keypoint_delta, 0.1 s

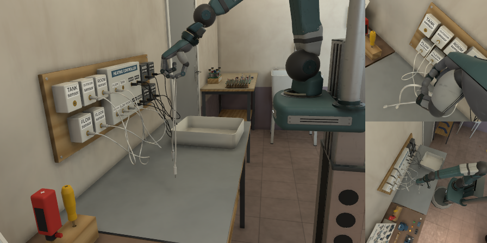R -38 145 1003, 0 99 -14, -99 1 12, 0, tips 18 36 107, 20 49 108, 7 44 64. Base. Camera 566, -2 28 96, 100 5 0

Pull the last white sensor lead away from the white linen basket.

R492487492498500499498500499t500506497i501494496m500500499 B500500500
